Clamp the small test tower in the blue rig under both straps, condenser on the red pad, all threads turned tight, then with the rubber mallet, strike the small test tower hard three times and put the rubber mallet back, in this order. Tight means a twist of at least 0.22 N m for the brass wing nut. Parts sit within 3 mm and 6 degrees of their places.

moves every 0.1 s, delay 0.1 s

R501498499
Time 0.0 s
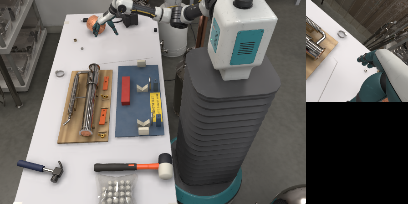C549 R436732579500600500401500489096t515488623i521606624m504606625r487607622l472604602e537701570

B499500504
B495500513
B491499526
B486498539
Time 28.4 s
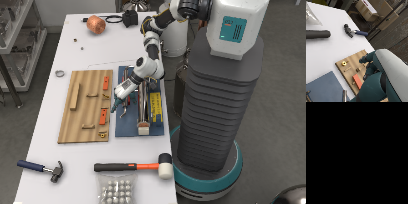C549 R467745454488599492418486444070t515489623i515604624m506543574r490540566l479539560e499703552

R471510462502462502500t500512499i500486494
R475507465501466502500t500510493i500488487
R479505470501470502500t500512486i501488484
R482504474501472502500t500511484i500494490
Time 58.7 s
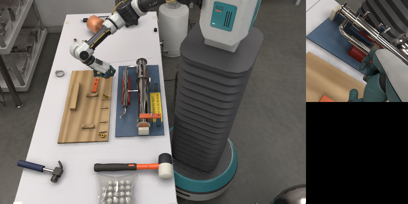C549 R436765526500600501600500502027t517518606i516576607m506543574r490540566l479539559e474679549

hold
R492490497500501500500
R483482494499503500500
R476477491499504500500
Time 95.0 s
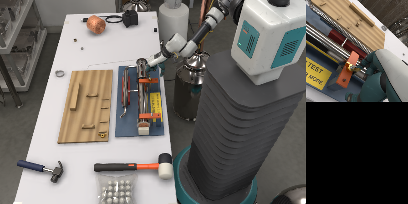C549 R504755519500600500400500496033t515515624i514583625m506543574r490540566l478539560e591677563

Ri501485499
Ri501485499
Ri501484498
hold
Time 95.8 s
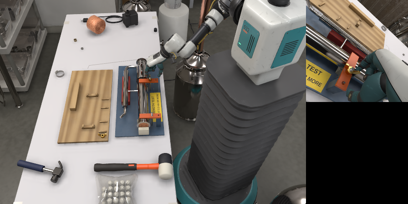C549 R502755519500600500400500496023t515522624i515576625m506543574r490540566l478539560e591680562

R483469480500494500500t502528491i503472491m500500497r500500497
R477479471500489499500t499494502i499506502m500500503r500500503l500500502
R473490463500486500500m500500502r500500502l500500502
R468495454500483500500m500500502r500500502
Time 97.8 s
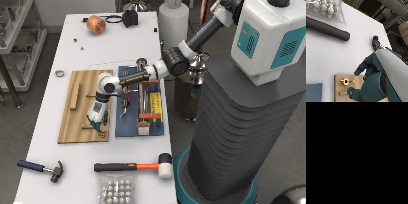C549 R441763439501600500456500410016t515525624i515568625m507543574r490540566l478539560e526696477

hold
hold
hold
hold
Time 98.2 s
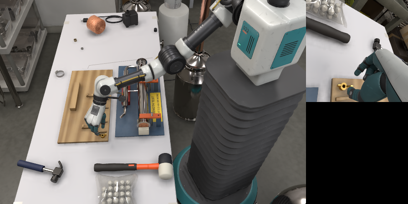C549 R440763437500600500458500409016t515525624i515568625m507543574r490540566l478539560e522691474

hold
R502498501
R502497501
hold
hold
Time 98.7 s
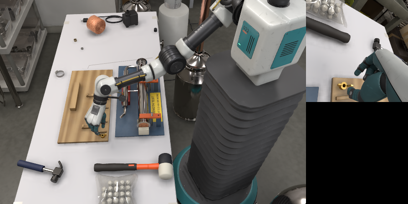C549 R440763437500600500458500409016t515525624i515568625m507543574r490540566l478539560e522691475

hold
R502507501501512500500
R502516501501522500500
R504524501500520500500
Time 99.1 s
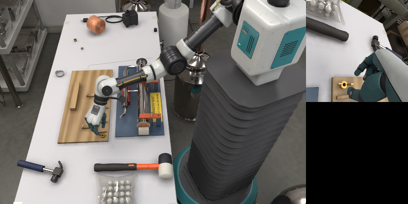C549 R440765438501600500450501413016t515525624i515568625m507543574r490540566l478539560e523692475

R501523500
R501520500
R500513500
R501506500
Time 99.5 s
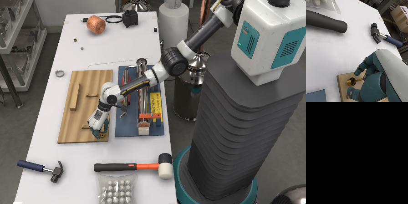C549 R440774438501600500439500421016t515525624i515568625m507543574r490540566l478539560e524692473

hold
Rt499498500
hold
hold
Rt499503500i500496500
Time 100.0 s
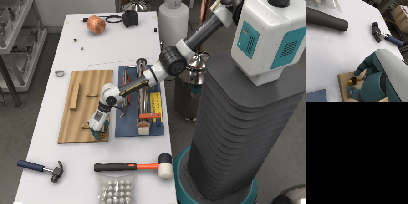C549 R440775438500600500439500420014t516527624i515568625m507543574r490540566l478539560e523691472

hold
Rt499503501i500495500
Rt500503500i501495500
Rt500503500i500495500
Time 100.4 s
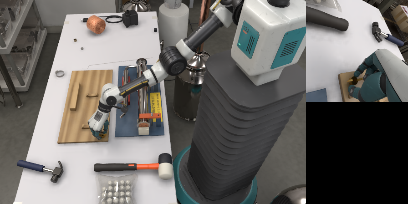C549 R440775438500600500439500420009t515530624i515564625m507543574r490540566l478539560e523691472

Rt500504500i500495500
Rt500499500i500499500
Rt500504499i501496499m500500499r500500499l501500499
Rt501508497i502492497m500500497r500500497l501500497
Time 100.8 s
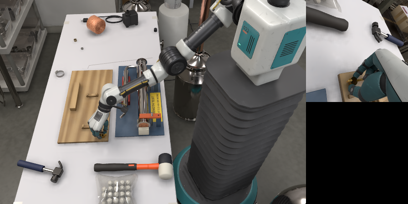C549 R440775438500600500439500420007t515531625i515561626m507543574r490540566l478539560e523691472

Rt501511496i502490496
Rt501510497m500500497r500500497l501500497
Rt501511497i501490497m500500497r500500497l501500497
Rm500500497r500500497
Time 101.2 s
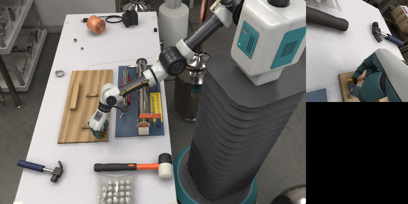C549 R440775438500600500439500420004t515533624i516560625m507543571r490540563l479539556e523691472

Rm500500497r500500497l500500498
Rt500510498m500500497r500500497l500500498
hold
Rm500500497r500501498l500501498
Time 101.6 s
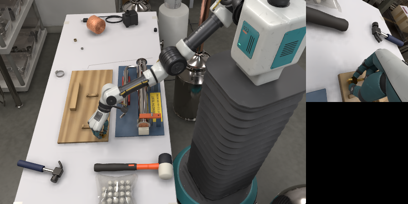C549 R440775438500600500439500420004t515533624i516560625m507544567r491540559l479539553e523691472

Rt501505498i501495498m500500499r500500499l500500499
Rt500500499i500501500m500500501r500500501l500500501
Rt500498500i500502500
Rt500497500i500503500
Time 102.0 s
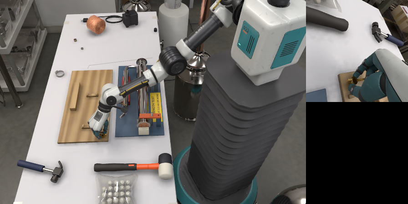C549 R440775438500600500439500420006t515532624i516562625m507544566r491540558l479539553e523691472

hold
Rm500500501
Rt500498500i499502500m500499503r500500503l500500502
Rm500499504r500500504l501499503
Rr500499503
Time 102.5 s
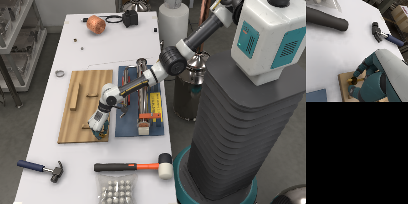C549 R440775438500600500439500420010t515530624i516564625m507543568r491540560l479539554e523691472

R501499500m499500502r499500502l500499502
R501500500m499500502r499500502l500500502
hold
Rm500501502
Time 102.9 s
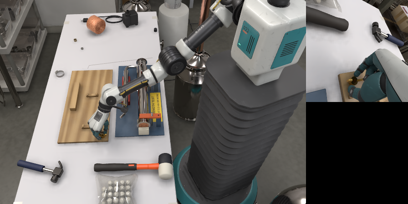C549 R440776438500600500440500420010t516529624i515565625m506542571r490539564l479538557e522690472

Rr500501501l500500501
hold
Rt499503501i500496501m500501501r500500501
Ri500496500r500500501
R502499500t499504500i500495500
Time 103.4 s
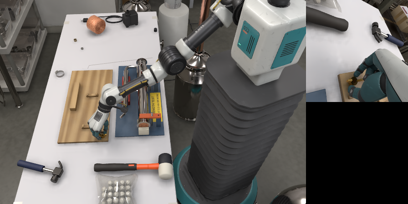C549 R440776438500600500440500420009t515530624i515564626m506543574r490540565l479539559e522690472

Rt500506500i501493500l500501501
hold
Rt501502499i501497499
Rt501507497i501493497m500500499r500500499l501500499
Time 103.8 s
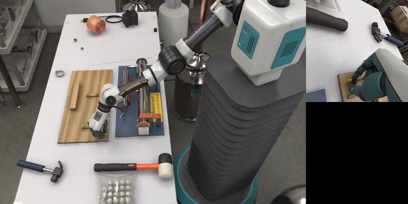C549 R440775438500600500439500420005t515532625i516561627m506544574r490540566l478539560e522690472

Rt501511496i501489496m500500497r500500497l501500497
Rt501512496i502488496
Rm500500497r500500497l501500497
Rm500500497r500500497l501500498
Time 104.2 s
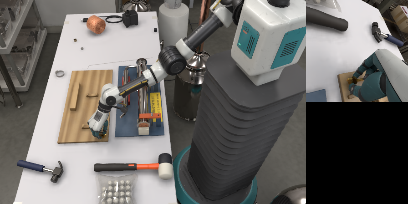C549 R440776438500600500439500420004t515534624i516560626m506544571r490540563l479539557e522690472

Rm500500497l501500498
Rm500500497r500500497l500500498
hold
R502497499m500500497r500501497l500500498
R502492499
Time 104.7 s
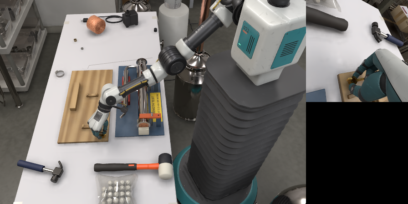C549 R440776438500600500439500420004t515534624i516560626m506544567r490540559l479539554e522690472

R502483499t501511497m500500497r500501498l500501498
R502471500
R509466502500499500500i501488496m500501498r500501499
R520468505500496500500
